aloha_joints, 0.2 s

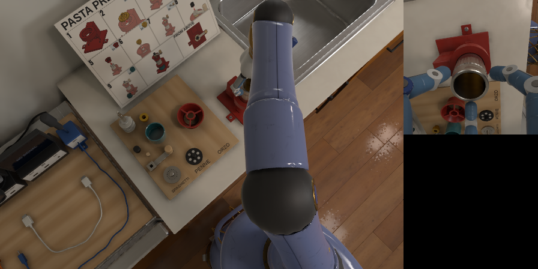R joints -22 28 -61 94 26 73 170, 478 -174 1060, 1 0 -100, -83 56 0, 58, tips 0 -38 146, 32 18 146, -32 19 146. Torso joints 523. Base. Camera 258 127 1759, 26 -15 -96, -59 -81 -3
[-0.375, 0.490, -1.056, 1.633, 0.451, 1.277, 2.970, 0.41, 0.000, -0.038, 0.146, 0.032, 0.018, 0.146, -0.032, 0.019, 0.146, 0.523, 0.000, 0.000, 0.000]

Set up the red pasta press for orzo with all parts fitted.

[-0.405, 0.479, -1.110, 1.542, 0.442, 1.387, 2.974, 0.27, 0.000, -0.027, 0.147, 0.022, 0.013, 0.147, -0.023, 0.013, 0.147, 0.524, 0.000, 0.000, 0.000]
